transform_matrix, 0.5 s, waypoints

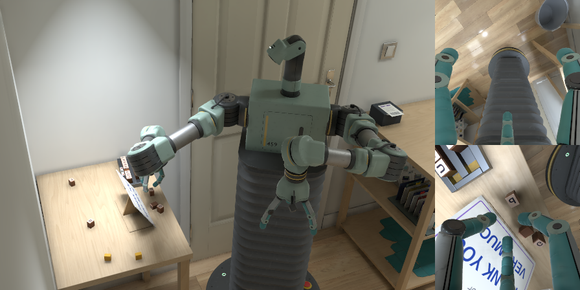R 62 -513 73, -2 -12 -99, 53 84 -11, 38, tips 0 -27 147, 23 13 147, -24 14 146. L 487 21 358, 0 0 -100, 50 -87 0, 142, tips 0 82 147, 71 -41 147, -71 -41 147. Base. Camera 1628 -70 1361, -82 -9 -56, -13 99 4
right matrix: -0.849 0.528 -0.017 0.062 0.526 0.843 -0.118 -0.513 -0.048 -0.109 -0.993 0.073; gripper: 0.038; thumb: 0.000 -0.027 0.147; index: 0.023 0.013 0.147; middle: -0.024 0.014 0.146
left matrix: 0.866 0.501 -0.004 0.487 0.501 -0.866 -0.001 0.021 -0.004 -0.001 -1.000 0.358; gripper: 0.142; thumb: 0.000 0.082 0.147; index: 0.071 -0.041 0.147; middle: -0.071 -0.041 0.147
base: 0.000 0.000 0.000

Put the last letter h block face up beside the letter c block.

right matrix: 0.037 0.994 -0.107 0.072 0.999 -0.039 -0.016 -0.506 -0.020 -0.106 -0.994 0.073; gripper: 0.043; thumb: 0.000 -0.030 0.147; index: 0.026 0.015 0.147; middle: -0.026 0.015 0.146
left matrix: 0.866 0.500 -0.004 0.486 0.500 -0.866 -0.002 0.020 -0.004 0.000 -1.000 0.358
